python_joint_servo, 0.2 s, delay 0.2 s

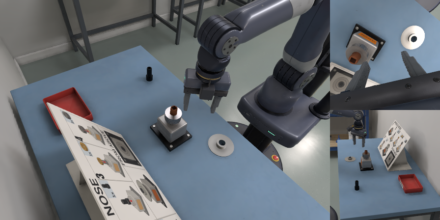R joints 10 24 79 0 77 123, 496 -71 167, 0 1 -100, -73 68 0, 69. Torso joints 443. Camera 837 156 612, -43 -48 -76, -78 62 6
arm.servo_j([0.167, 0.416, 1.374, 0.008, 1.352, 2.148])
arm.gripper.move(0.069)
torso.move(0.443)

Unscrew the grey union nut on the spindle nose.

arm.servo_j([0.262, 0.560, 1.185, 0.002, 1.394, 2.340])
